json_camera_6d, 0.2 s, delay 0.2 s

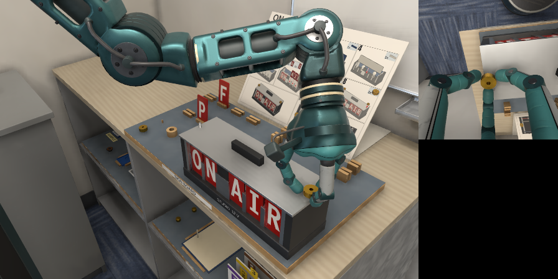R 170 83 571, 6 82 58, -5 -57 82, 26, tips 0 -21 152, 19 11 152, -19 11 152. Base. Camera 555, -6 -82 -57
{"arm": {"position": [0.170, 0.083, 0.571], "rotation": [-0.997, 0.076, -0.005, -0.048, -0.573, 0.818], "gripper": 0.026, "thumb": [0.000, -0.021, 0.152], "index": [0.019, 0.011, 0.152], "middle": [-0.019, 0.011, 0.152]}, "base": [0.000, 0.000, 0.000]}

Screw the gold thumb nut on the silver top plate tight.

{"arm": {"position": [0.170, 0.083, 0.570], "rotation": [-0.562, 0.498, -0.660, -0.825, -0.283, 0.489], "gripper": 0.030, "thumb": [0.000, -0.023, 0.152], "index": [0.020, 0.012, 0.152], "middle": [-0.021, 0.012, 0.152]}, "base": [0.000, 0.000, 0.000]}
